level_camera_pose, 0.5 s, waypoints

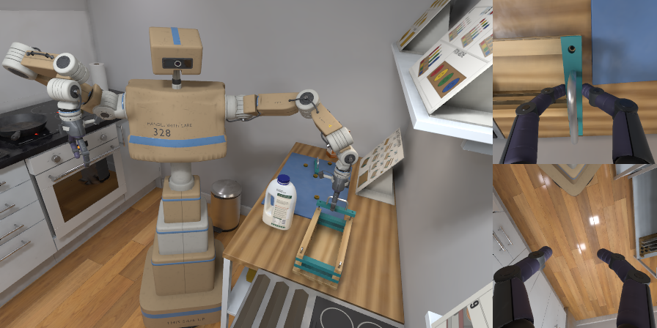R -526 505 843, 0 100 -1, 73 0 -68, 62, tips 0 -40 146, 0 39 147. L 409 701 919, 1 100 -3, 43 2 90, 15, tips 0 15 145, 0 -16 146. Base. Camera 837, 4 50 87, 100 -7 0
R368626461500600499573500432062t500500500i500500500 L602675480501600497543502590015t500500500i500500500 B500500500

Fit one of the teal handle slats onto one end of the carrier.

L602676480501600497543502590000t500469481i500545469
